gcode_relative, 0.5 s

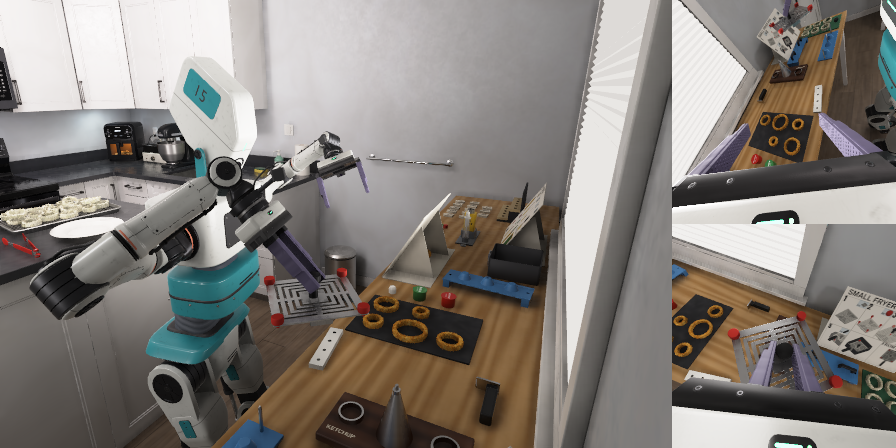R 458 -316 1217, 66 2 -75, 3 -100 1, 28. L 372 284 1228, 42 -69 -59, -90 -24 -37, 128. Base. Camera 685 -982 1566, -25 91 -32, 96 26 0

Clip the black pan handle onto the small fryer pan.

T1 G91 G1 X-0.7 Y-0.5 Z-0.2 A0.0 B0.0 C0.0 S0.0
T2 G91 G1 X0.2 Y-0.8 Z0.2
M100 (base) 18.3 -1.5 -7.6
